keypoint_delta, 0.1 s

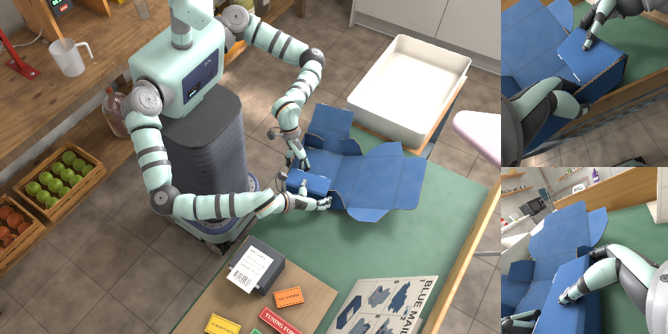R 135 1110 682, 42 45 79, 81 19 -55, 81, tips 19 -5 104, 18 88 104, 4 89 105. L 58 1146 798, -40 90 -17, -84 -28 47, 29, tips 16 -46 99, 18 -89 104, 2 -87 102. Base. Camera 1175, -5 82 57, 100 6 0

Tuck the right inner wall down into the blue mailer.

R499504502510505491487498508t491499499i499487503m500500500 L505509497506501496481495510t502486491i500500500m500494501
